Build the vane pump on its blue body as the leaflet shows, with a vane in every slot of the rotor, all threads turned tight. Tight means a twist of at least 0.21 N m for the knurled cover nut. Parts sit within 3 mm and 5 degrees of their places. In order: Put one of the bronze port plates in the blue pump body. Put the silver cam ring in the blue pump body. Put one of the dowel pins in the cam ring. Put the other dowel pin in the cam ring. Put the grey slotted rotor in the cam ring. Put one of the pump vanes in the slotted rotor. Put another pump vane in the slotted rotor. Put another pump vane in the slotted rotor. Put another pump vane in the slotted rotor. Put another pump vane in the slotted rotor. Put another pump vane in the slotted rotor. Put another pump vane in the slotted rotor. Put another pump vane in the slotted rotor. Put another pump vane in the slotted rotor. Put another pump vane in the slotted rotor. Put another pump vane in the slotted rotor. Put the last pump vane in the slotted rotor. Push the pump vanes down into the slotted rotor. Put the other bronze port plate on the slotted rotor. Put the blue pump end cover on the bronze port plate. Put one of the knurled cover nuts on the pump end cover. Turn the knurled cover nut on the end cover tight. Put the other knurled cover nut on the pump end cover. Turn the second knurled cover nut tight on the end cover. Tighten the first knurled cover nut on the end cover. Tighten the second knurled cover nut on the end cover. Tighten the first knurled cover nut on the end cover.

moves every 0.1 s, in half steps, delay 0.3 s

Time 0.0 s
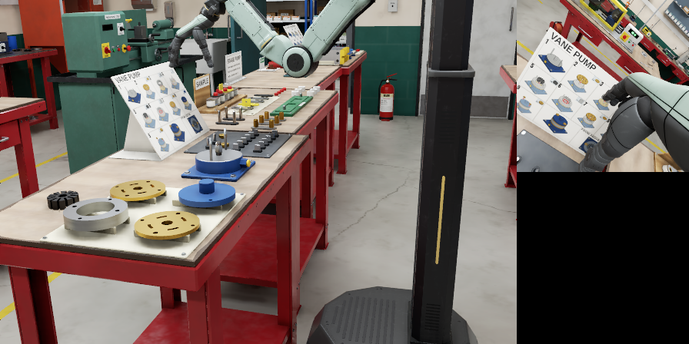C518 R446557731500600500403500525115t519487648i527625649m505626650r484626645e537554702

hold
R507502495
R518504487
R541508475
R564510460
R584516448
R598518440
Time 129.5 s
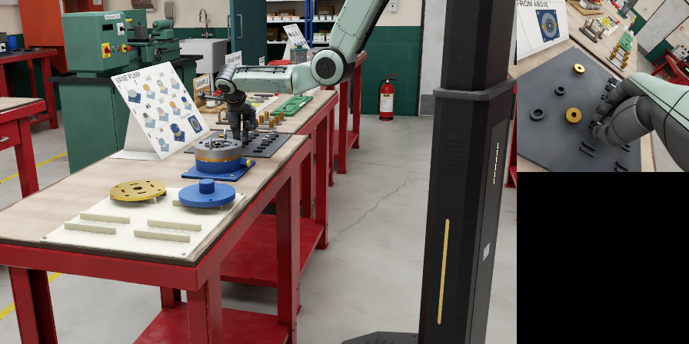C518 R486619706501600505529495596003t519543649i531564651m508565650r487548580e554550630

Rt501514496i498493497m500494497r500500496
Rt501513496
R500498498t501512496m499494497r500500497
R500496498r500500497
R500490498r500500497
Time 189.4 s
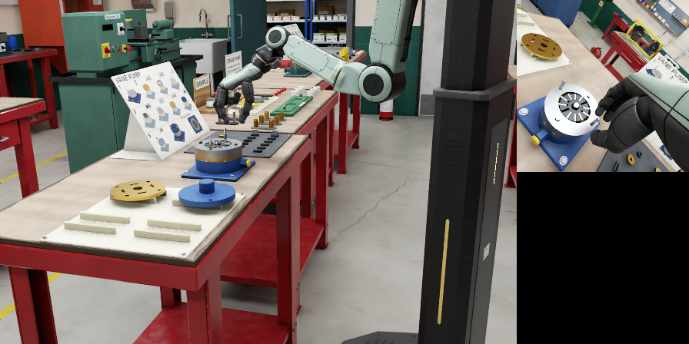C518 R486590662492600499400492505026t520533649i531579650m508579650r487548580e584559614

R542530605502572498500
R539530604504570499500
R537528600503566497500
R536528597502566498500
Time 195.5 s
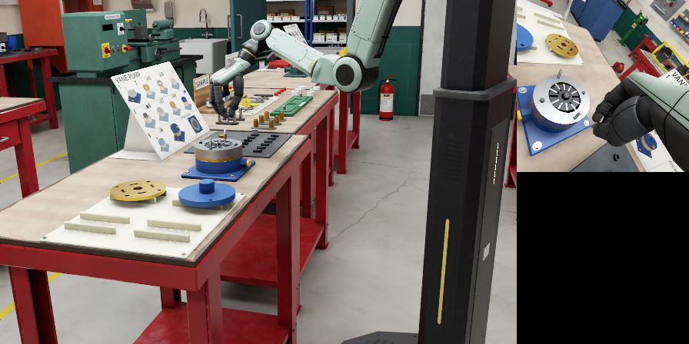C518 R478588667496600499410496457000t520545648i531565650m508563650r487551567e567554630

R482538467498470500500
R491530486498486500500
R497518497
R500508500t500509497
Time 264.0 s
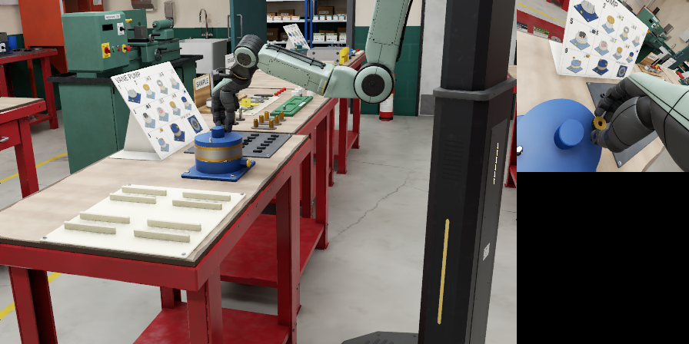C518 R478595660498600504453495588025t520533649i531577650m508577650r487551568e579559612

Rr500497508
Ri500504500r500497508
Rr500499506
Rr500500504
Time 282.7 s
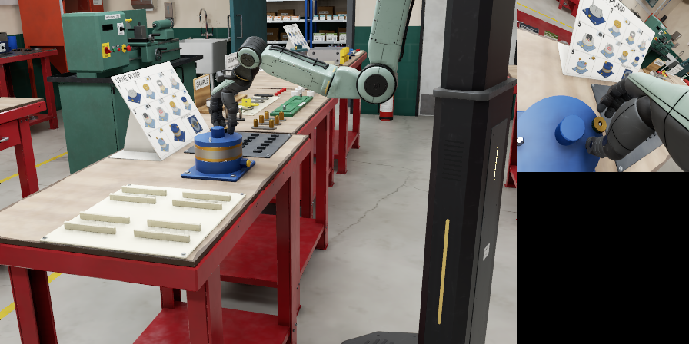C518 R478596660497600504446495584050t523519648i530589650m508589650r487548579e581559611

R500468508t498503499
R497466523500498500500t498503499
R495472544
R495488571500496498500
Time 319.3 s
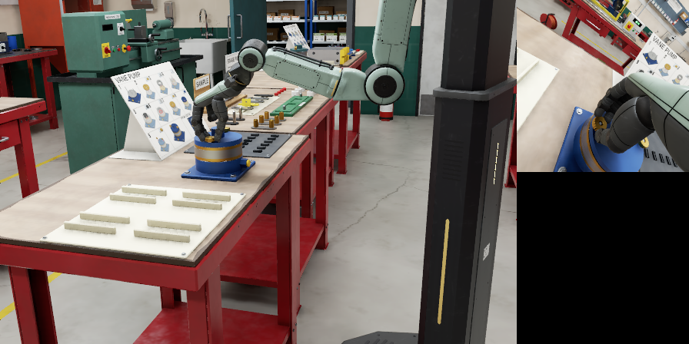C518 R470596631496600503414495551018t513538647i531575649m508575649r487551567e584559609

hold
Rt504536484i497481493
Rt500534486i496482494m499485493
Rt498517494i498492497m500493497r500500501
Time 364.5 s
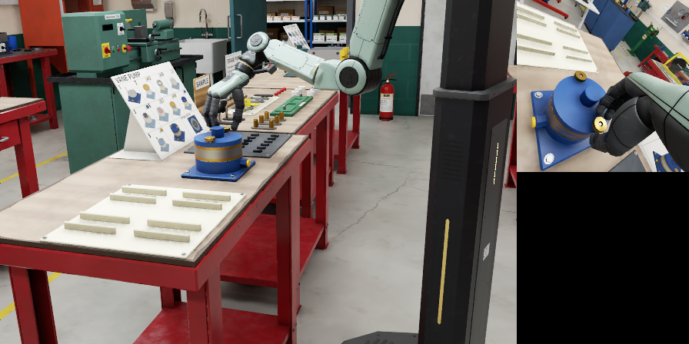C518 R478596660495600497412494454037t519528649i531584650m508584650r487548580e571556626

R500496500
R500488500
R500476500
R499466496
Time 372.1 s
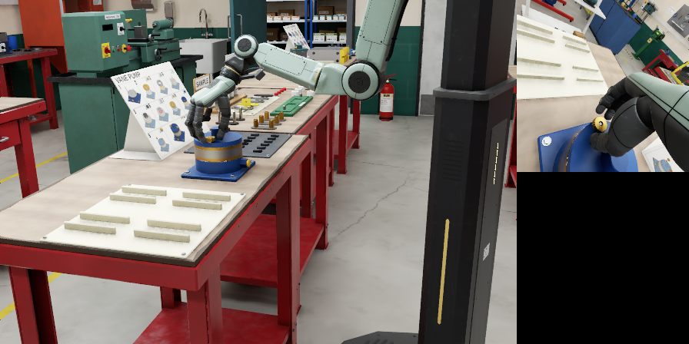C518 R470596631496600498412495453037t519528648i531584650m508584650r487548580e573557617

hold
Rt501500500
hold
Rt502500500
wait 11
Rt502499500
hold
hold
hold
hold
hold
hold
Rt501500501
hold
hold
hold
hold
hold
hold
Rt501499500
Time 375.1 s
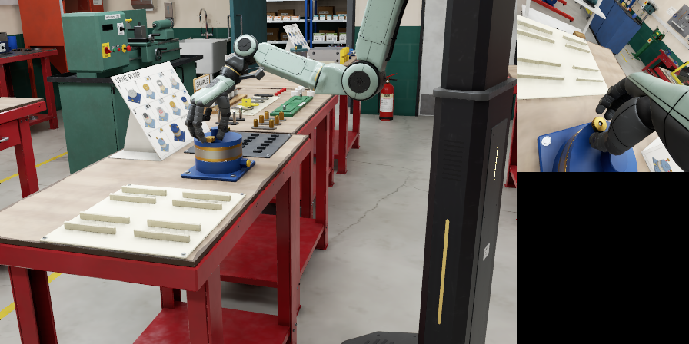C518 R469596631496600498412495452037t519528649i531584650m508584650r487548580e573557617

hold
hold
hold
hold
hold
Rt501500499
hold
hold
hold
Rt501500501
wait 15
Rt502500501
hold
hold
hold
hold
Rt501499500
hold
hold
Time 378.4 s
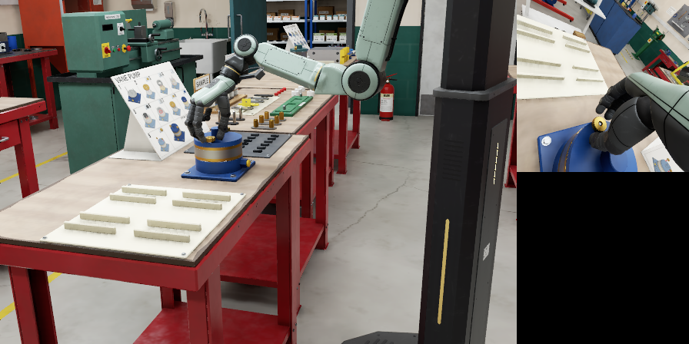C518 R469596631496600498412495452037t520528649i531584650m508584650r487548580e573557617

Rt501499499
hold
hold
hold
Rt501500501
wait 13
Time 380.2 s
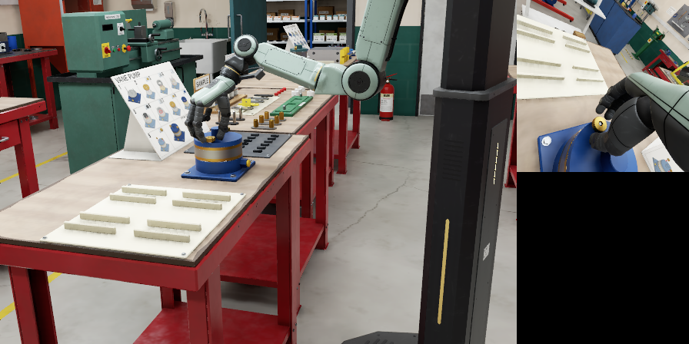C518 R470596631496600498412495452037t519528649i531584650m508584650r487548580e573557617

hold
hold
hold
hold
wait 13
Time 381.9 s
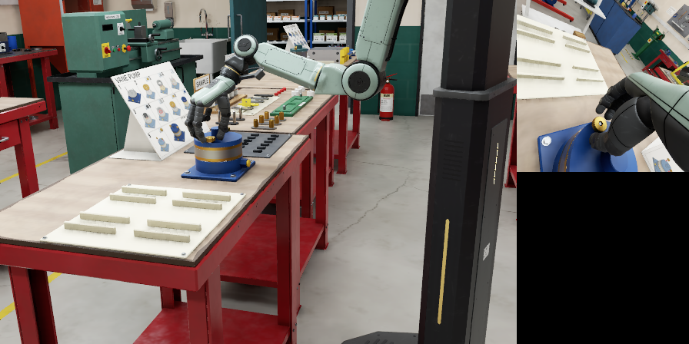C518 R470596631496600498412495452037t519528649i531584650m508584650r487548580e573557617

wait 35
Rt500499500
hold
hold
hold
hold
Rt500501500
hold
hold
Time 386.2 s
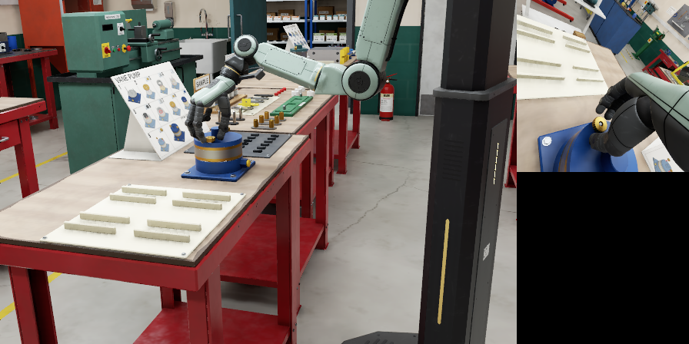C518 R470596631496600498412495453037t520528649i531584650m508584650r487548580e573557617

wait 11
Rt499501501
hold
hold
hold
hold
Rt500500499
hold
hold
hold
hold
hold
hold
hold
hold
hold
Rt501500500
hold
hold
hold
Rt500500501
hold
hold
hold
hold
hold
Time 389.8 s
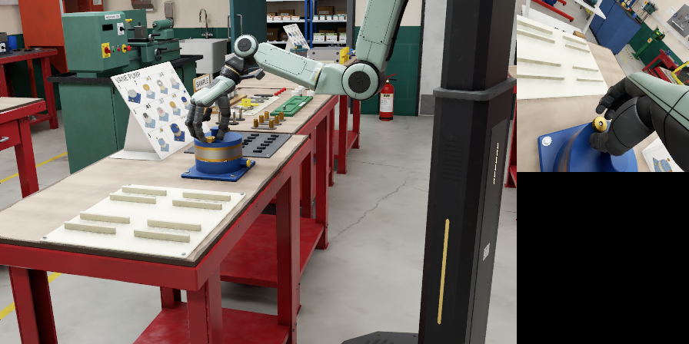C518 R470596631496600498412495453037t519528649i531584650m508584650r487548580e573557617

hold
hold
hold
Rt501500500
hold
hold
hold
Rt500499499
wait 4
Rt501500501
Rt500499501i500499500
Rt500502501i500495500m500496500
R498506500t500504500
R498508500t500505500i500495500m500496500
Ri500495500m500496500
R498508498498500502500t500505500i500495500m500496500
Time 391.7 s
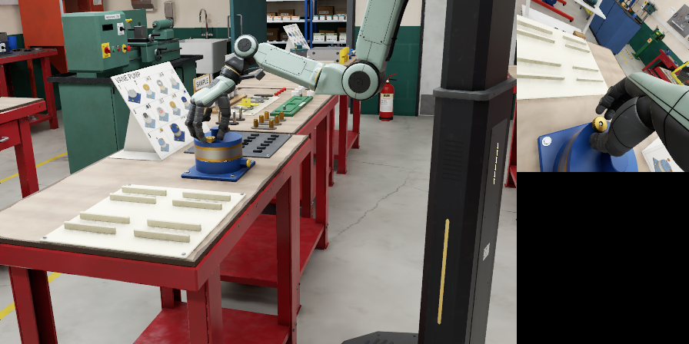C518 R470596631496600498412495453036t519528649i531583650m508583650r487548580e573557617

R498508498t500506500i500499500m500495500
R500508500498510500500t500506500m500495500
R500508500498524500500t500506500m500501500
R500506498500532502500t500506500
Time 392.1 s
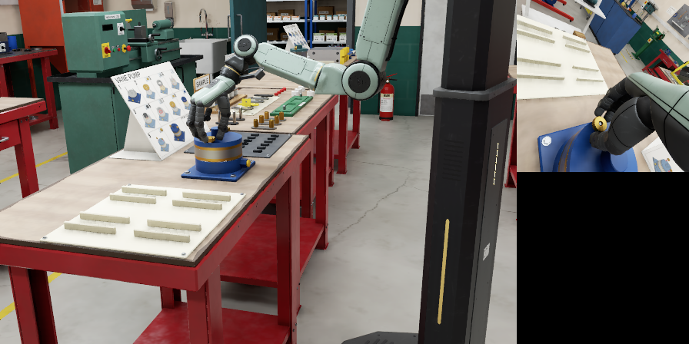C518 R470596631496600498412495453029t520529649i531577650m508579650r487548580e573557617

R502506498500536502500t501505499i499497499m500498499
R501506496500546502500t503519494i498489497m500489496r500501498
R500506498500556502500t504532487i497482494m499482493r500500496
R500504498498558502500t505537483i497481493m499481491
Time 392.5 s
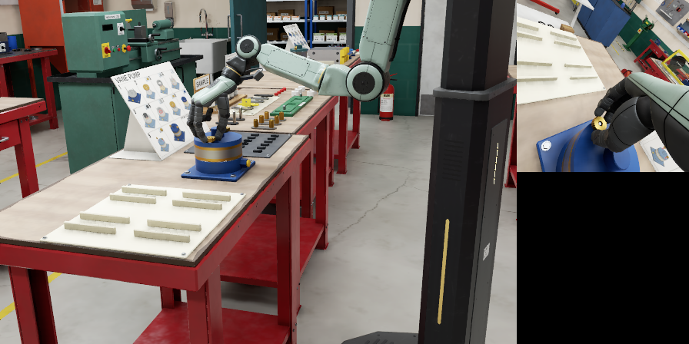C518 R469596631495600498406495466023t518535649i531577650m508577650r487548580e576558615

R497502497500556502500m499482492r500500497
R495502497500556502500r500500497
R496502499500556502500m500482492r500500497
R496502499500556500500t509535484i497483493m500480491r500501497
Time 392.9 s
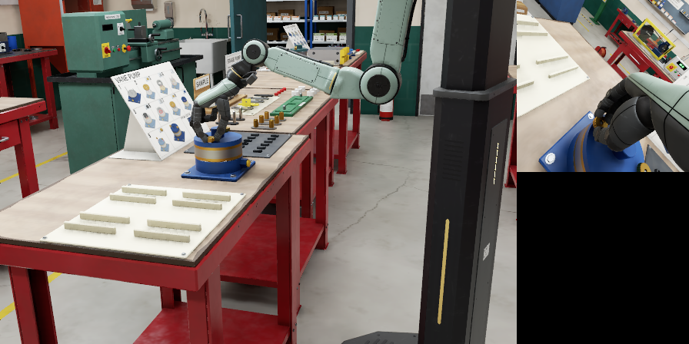C518 R470597631495600500400495504012t518541647i530572649m507572648r487548576e583559611

R496502499500556500500r500501497
R496500499500538502500
R498500498502516502500t515535485i496482493m499482491r500501497
R497500497t513536485i496481493m499481491r500501497
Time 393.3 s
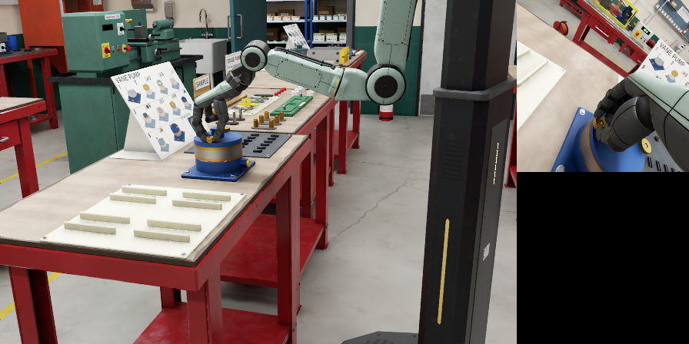C518 R470597631495600502409495540011t513542646i531572649m507572649r487548573e584559609

hold
Ri496479492r500502498
hold
hold
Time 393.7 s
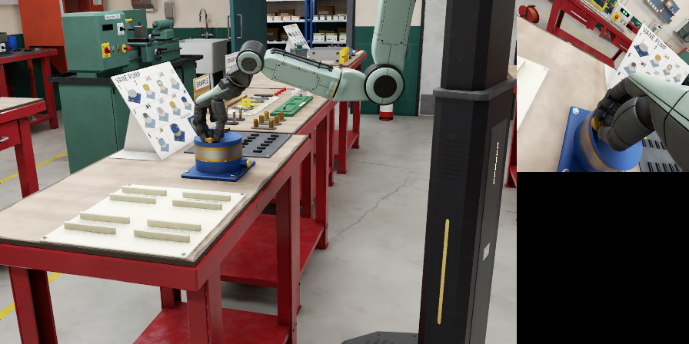C518 R470597631495600504420494560007t511544646i531573649m507567648r486550569e583559609

Rt518530487i496478492m499485492
hold
Rt517527488i496478492m498484492
hold
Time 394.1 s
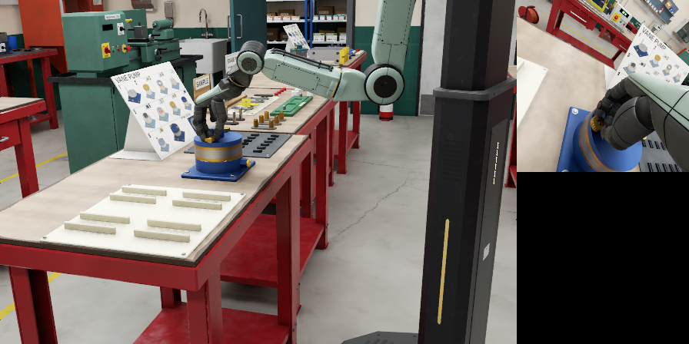C518 R470597632495600504420493560002t506548645i531573650m508566648r486552567e583559609

hold
R499504488498498498500t516522490r500500501
R500502490t513509497i496488495m503490494r500498503
R502500489t508487505i498503499m504505499r500496508
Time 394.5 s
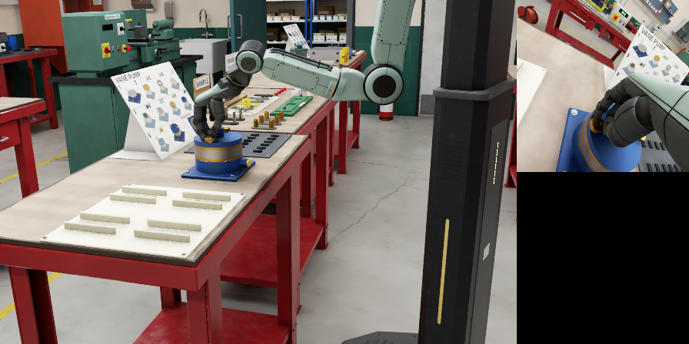C518 R469596632495600504420493560000t506558641i532570650m505566649r486552567e583559609

Rt508472507i500512500m503515500r500499508
R501500487t509468507i500513499m501515500r500499507
R502500489t512466507i500511500m501511501r500499506
R503504493t516470506i499504500r500499504
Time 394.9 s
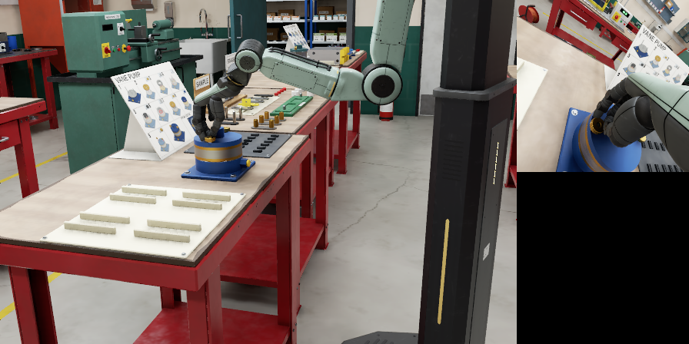C518 R469596632495600504420494560000t506557641i532572650m505568650r486551569e582559609

R498492500t510490502i499500500
R499476504500498500500t503503500
R502464508500494500500t498508500i500499500
R505462515500486500500t497507500
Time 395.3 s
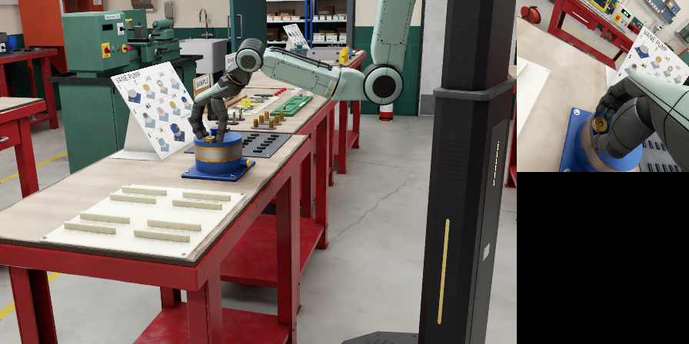C518 R469596630495600503420494559043t518523649i531586650m508584650r487548579e583559609

R506466519500478500500
R508478527500470500500
R510490535500462500500
R513496538500460500500
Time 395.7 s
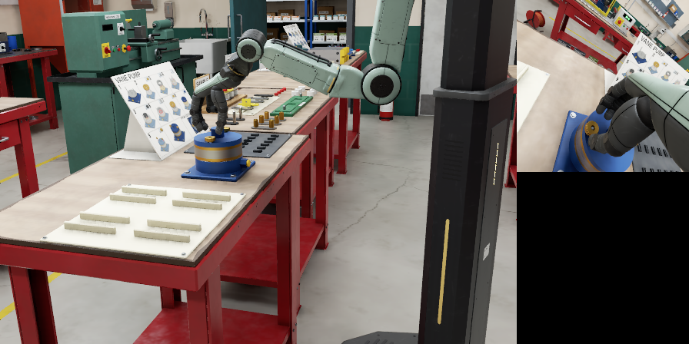C518 R470589632495600503417494555039t520526649i531584650m508584650r486549580e582559609

R513498538500460500500
R512500536500458500500
R513502538500458500500
R511500541500458500500
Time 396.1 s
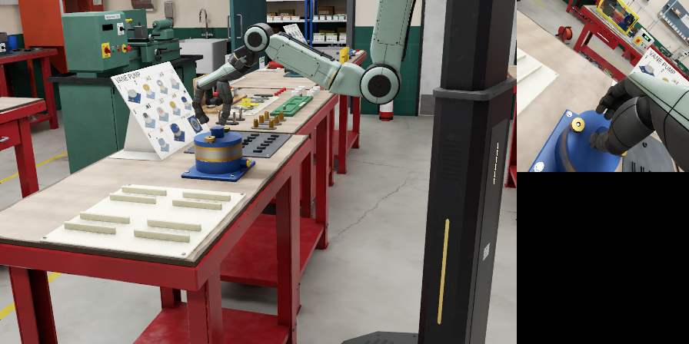C518 R472586639495600502405494531037t519528649i531584650m508584650r486549580e583559611

R511500543500454500500
R514500544500452500500
R514504544500452500500
R511512539502458500500
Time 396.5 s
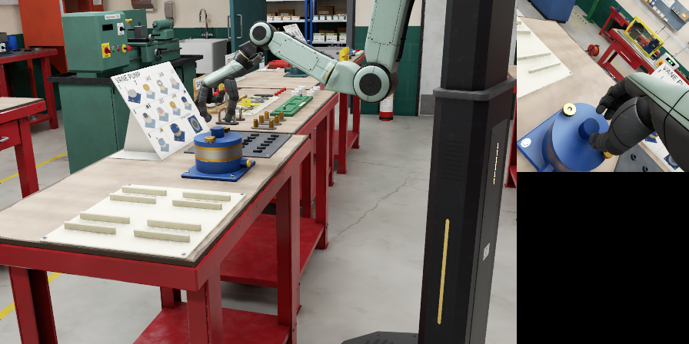C518 R474586646494600500400494503037t519528649i531584650m508584650r486549580e579559615

R509520533502466498500
R507526521500476498500
R503530512500486500500
R501526504
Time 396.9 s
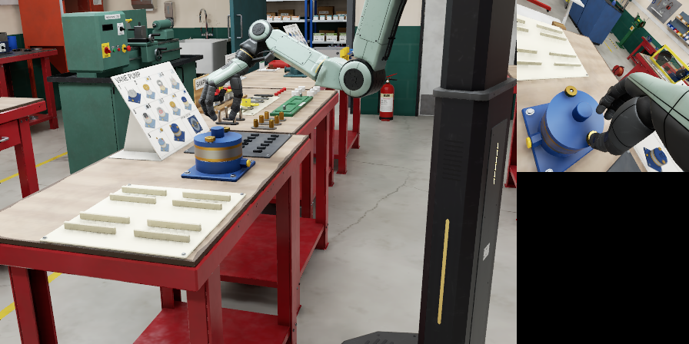C518 R477587657494600498407494464037t519528649i531584650m508584650r486549580e572557624

R500518500
R502510500
hold
hold
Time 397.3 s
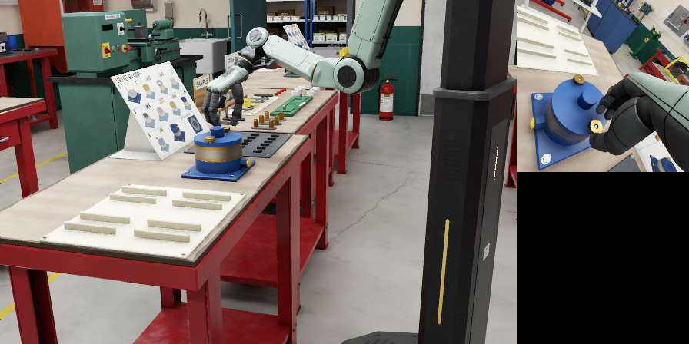C518 R478592660495600497412494452037t519528649i531584650m508584650r486549580e570555627

hold
R500502500
R500506498
R500510498500500498500
R500508500
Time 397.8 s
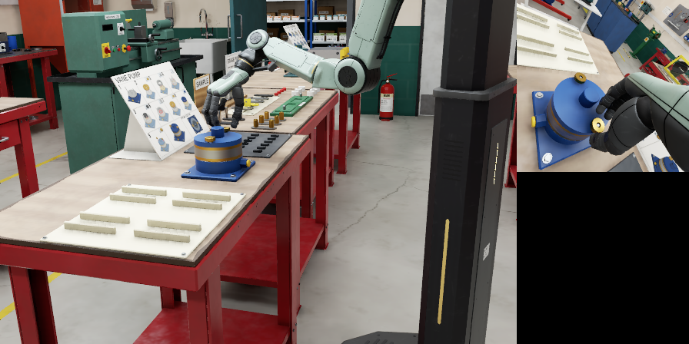C518 R478594660495600497412494453037t519528649i531584650m508584650r486549580e570556627

R500504500
hold
R500500500
hold
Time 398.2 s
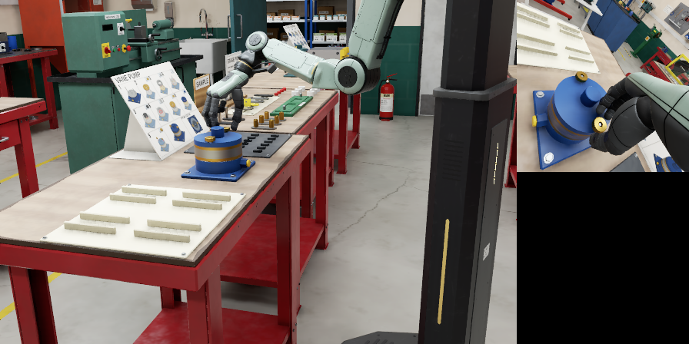C518 R478596660496600497412495453037t519528649i531584650m508584650r486549580e570556627

Rt500503500i500499500m500498500
Rt500506500i500496500m500495500
R500502500502500502500i500496500m500495500
Rt500506500i500496500m500495500
Rt500502500i500496500m500495500
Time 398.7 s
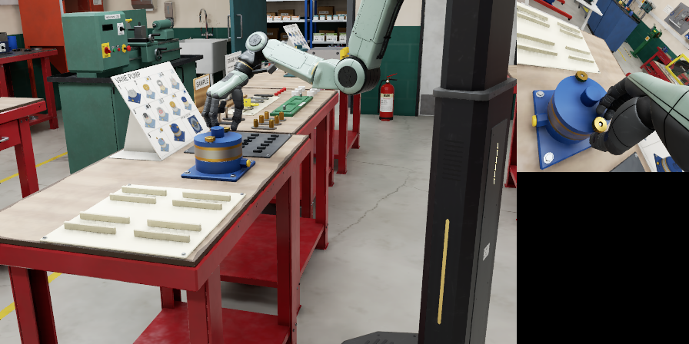C518 R478596660496600497412495453035t519529649i531584650m508583650r486549580e570556627

R500500500t500500499i500496500m500495500
R500500500500502500500i500495500m500499500
R500500500500514500500i500495500
R502500500500526500500t501516496i499494498m500492497r500500498
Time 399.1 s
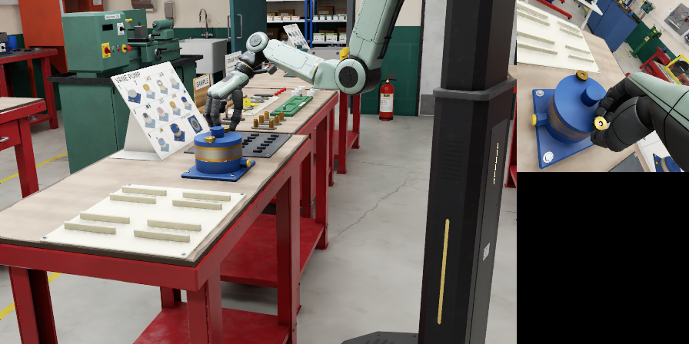C518 R478596660495600498412495453025t519534649i531579650m508578650r486549580e570556626

R502500500500536500500t503528491i498490496m499486494r500500496
R500500500500544500500t504530490i498488495m499485493
R500500500500554500500r500500496
R500498498500562502500t508533488i498486495m499482492r500500497
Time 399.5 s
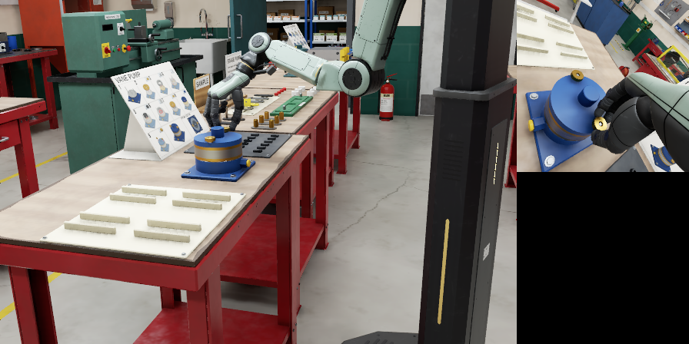C518 R478596660495600499408495462023t519534648i531576650m508576650r486549579e573557624

R498498498500562502500t510536485i497484494m499480491r500500497
R498498500500560502500t513538484i496484494m499479490r500501497
R498498500500558502500t515538484r500501497
R498498498500558500500m500483492r500501497
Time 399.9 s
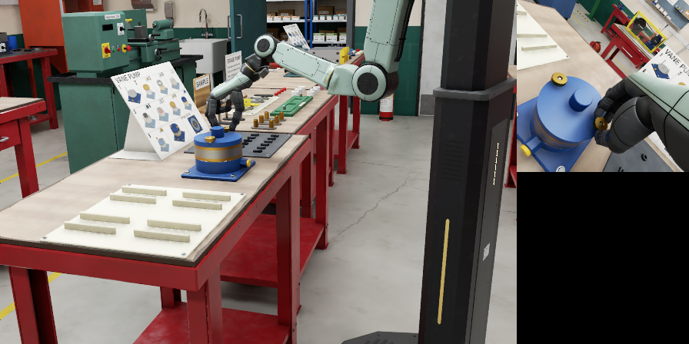C518 R478597659495600500400495507018t512537647i532573649m507576650r487549574e580559616

R498498498500554500500t515533485i497485494r500501497
R498498498500534502500
Rt518533486r500501498
R499498496500504500500
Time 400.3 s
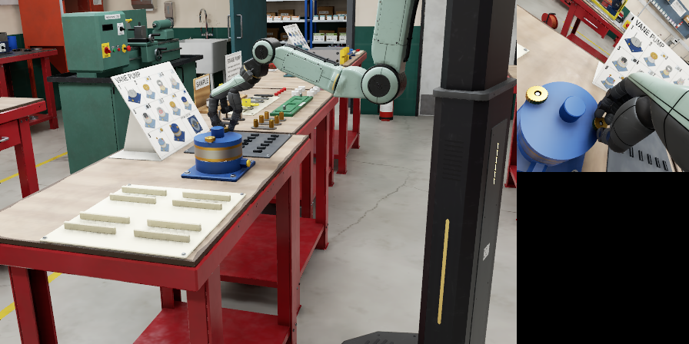C518 R478597660496600503412495548011t511542646i531572648m508572648r486550570e585559612

Rt520534485i497484494r500501499
hold
Rt517528490i497486495m499486494
R497498497t507511497i498494498m499494498
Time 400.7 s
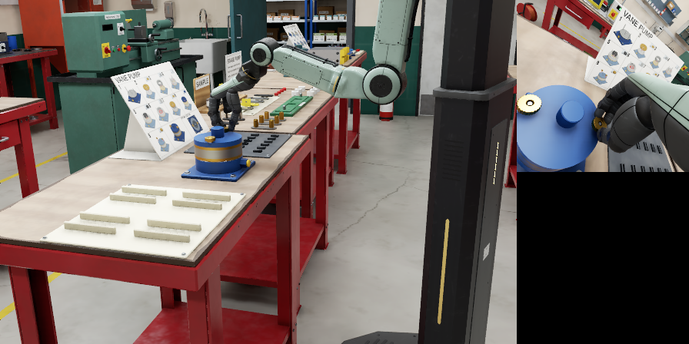C518 R478596660495600504418494557013t511541646i531573649m508573649r486551568e585559611

R497496497t499500500i499499500m500499500
R499494496i500500499m500500499
R499494496t501501499i500500499m501500499
Rt502501499i500500499m500500499
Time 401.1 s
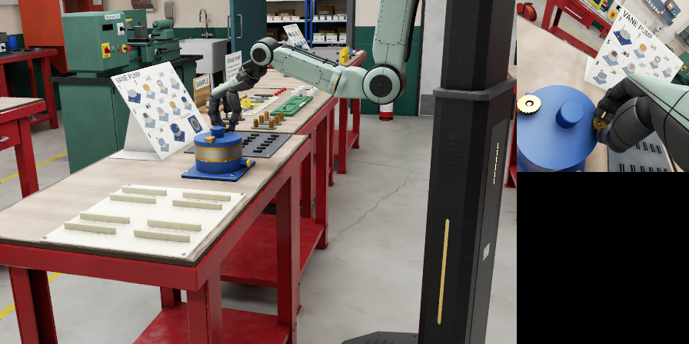C518 R478596660495600504418494557016t510539647i531574649m508574650r486552567e585559611

R499498496500498498500t502500499i500502500m500501499
R500500498500492498500t505495501i500507501m500506500r500498503
R500500498500484500500t509489502i499511501m500511500r500499506
R500498500500474500500t511485502i499512501m500513501r500499506
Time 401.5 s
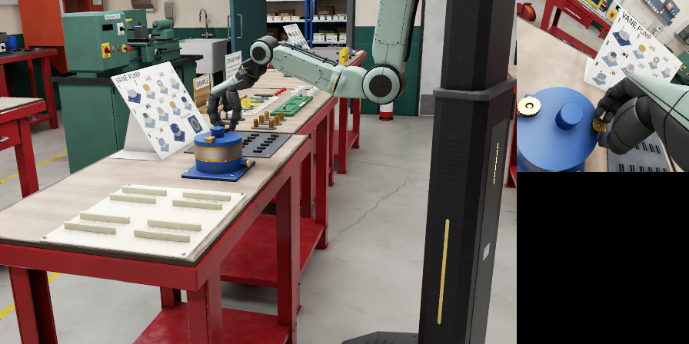C518 R478595660495600504418494557020t509537646i532575649m508576649r486552567e585559611

R502498500500464500500t506491501m500507500r500499507
R502496502500458500500t502497500i500503500m500502500r500499506
R500496502500456498500i500499500r500499505
R500496500498456498500i500499500
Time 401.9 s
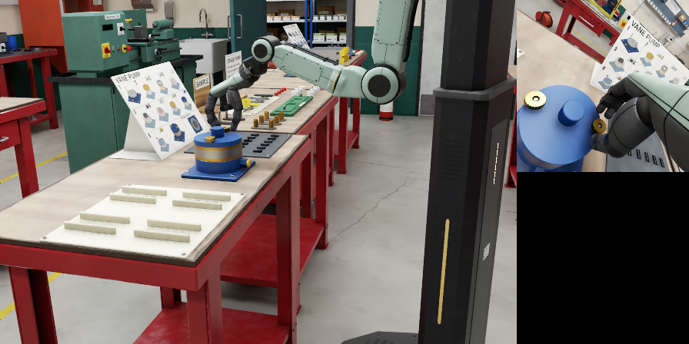C518 R478595659495600503410494544044t519524648i531588650m508588650r486550574e585559612

R500496500498456500500
R500494502500452500500
R500494502500450500500
R500494502500446500500
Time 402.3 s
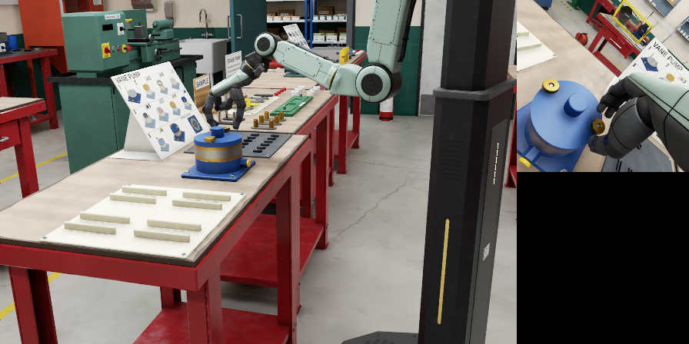C518 R478594659495600501401494511046t520524648i531588650m508588649r487549579e582559614

R501496504500446498500
R501496504500454498500
R500498502500468498500
R500498500500482498500
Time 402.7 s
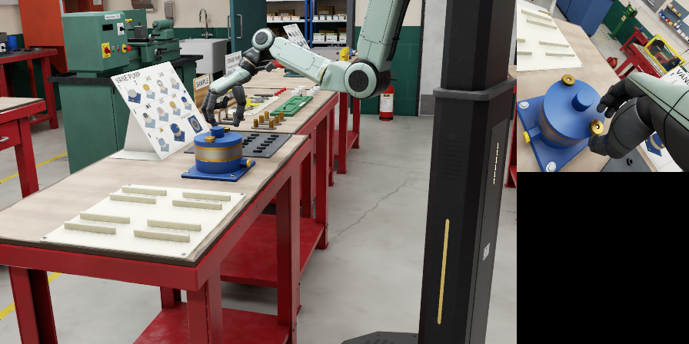C518 R478593659494600500404494472046t520524648i531588650m508588649r487549579e576558621

hold
R500500500498500500500
hold
hold
